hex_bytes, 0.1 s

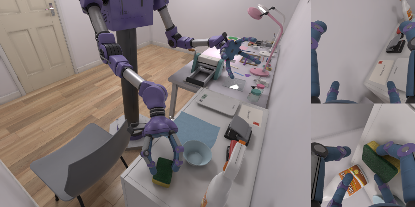R 49 528 331, 14 58 -80, 74 48 48, 83, tips 0 -50 179, 53 0 180, 0 52 180, -50 0 178. L 493 342 884, 16 7 -98, -97 -17 -17, 195, tips 0 110 179, 110 0 179, 0 -110 179, -110 0 179. Camera 1388, 2 60 80, 100 -4 0

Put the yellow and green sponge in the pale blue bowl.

7CB7DC7D27ED7F27EF9958008008008008008007FC7E77FC800800800800800800800800800000800800800800800800800800800800800800
